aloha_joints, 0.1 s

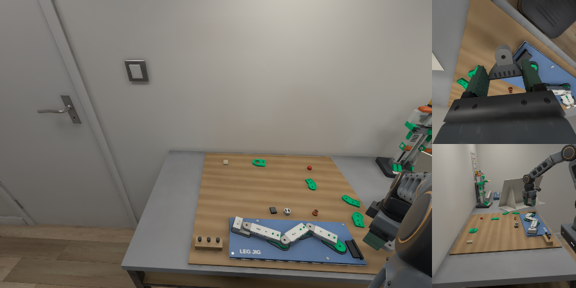R joints 40 14 110 0 57 -84, 371 -267 92, 0 0 -100, -69 72 0, 63. Torso joints 356. Base. Camera 28 172 622, 82 6 -57, 7 -100 0
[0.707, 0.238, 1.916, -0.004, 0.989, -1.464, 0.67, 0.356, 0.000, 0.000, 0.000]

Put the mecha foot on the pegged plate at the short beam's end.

[0.697, 0.224, 1.938, -0.003, 0.983, -1.128, 0.56, 0.356, 0.000, 0.000, 0.000]
